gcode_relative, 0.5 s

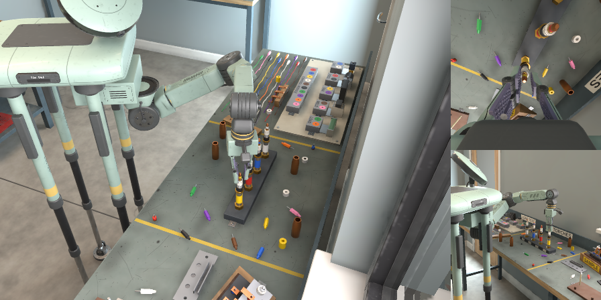R 546 -354 1022, 0 0 -100, 100 2 0, 18. Base. Camera 444 -1230 1854, 5 76 -64, 100 -6 0

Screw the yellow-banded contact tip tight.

G91 G1 X-0.7 Y1.2 Z0.1 A0.1 B0.0 C32.3 S0.0
